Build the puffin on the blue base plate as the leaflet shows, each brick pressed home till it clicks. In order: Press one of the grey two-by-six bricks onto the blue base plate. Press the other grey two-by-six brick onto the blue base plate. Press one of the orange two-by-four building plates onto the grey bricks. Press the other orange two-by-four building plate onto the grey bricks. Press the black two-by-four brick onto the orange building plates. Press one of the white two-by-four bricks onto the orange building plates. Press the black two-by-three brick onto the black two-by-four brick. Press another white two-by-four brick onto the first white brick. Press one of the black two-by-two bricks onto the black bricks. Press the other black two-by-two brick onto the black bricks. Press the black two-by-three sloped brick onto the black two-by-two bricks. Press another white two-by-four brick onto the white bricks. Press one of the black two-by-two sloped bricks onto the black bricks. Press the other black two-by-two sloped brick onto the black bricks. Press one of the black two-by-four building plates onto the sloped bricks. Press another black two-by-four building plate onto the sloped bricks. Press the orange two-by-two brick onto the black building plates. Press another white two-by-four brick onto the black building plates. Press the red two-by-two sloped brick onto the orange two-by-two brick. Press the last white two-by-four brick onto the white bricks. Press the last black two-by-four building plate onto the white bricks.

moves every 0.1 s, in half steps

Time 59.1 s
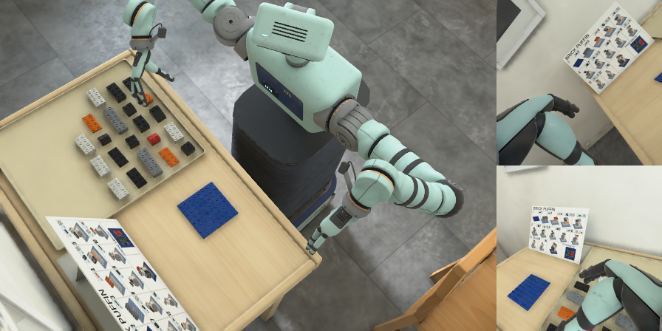C563 R461804455565564459433523430081t513490603i518589604m503590605e454782564 L565792353500600500572500570081t513510603i518411604m503410605e640792379

R545446451463528405500
R520432452464540393500
R489422455469552374500
R452418461475558358500
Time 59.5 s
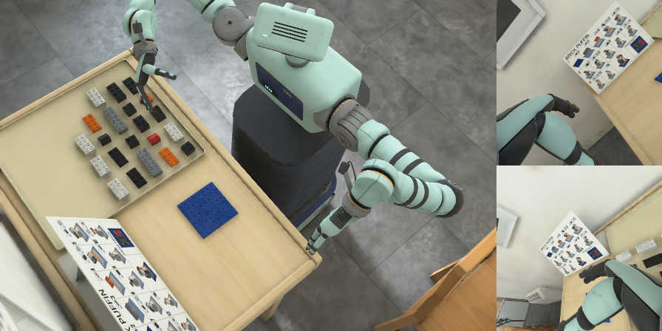C563 R463787443567486427449562441081t513490603i518589604m503590605e453783563 L565792353500600500572500570081t513510603i518411604m503410605e640792379

R421426471479556348500
R402444483480554346500
R391466495480552346500
R388492506479550344500
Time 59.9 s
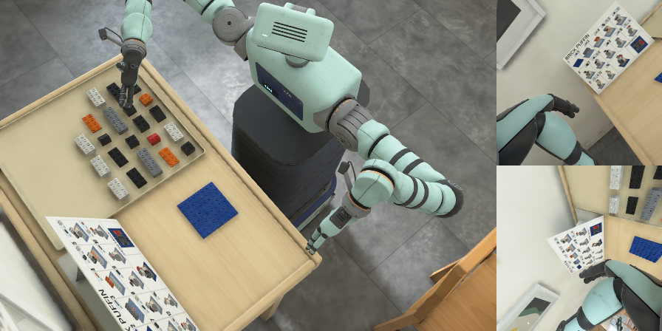C563 R438775440483440422515577438081t513490603i518589604m503590605e451784561 L565792353500600500572500570081t513510603i518411604m503410605e640792379

R390520516474550344500
R400546524472550348500
R416566531469552352500e491504489
R433578537469554359500e492504491
